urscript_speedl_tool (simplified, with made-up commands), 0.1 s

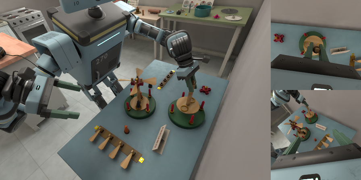R -226 320 298, 78 59 20, 23 1 -97, 110. L 225 486 482, 30 90 -32, -71 -1 -71, 19. Base. Camera 700, -7 70 71, 99 10 0

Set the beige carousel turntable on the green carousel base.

right: speedl(in_tool([0.000, 0.000, 0.000, 0.00, 0.00, 0.00]), a=5)
right: rq_move(0)
left: speedl(in_tool([-0.014, 0.000, 0.033, 0.00, 0.00, 0.00]), a=5)
left: rq_move(254)
set_base([0.000, 0.000, 0.00])
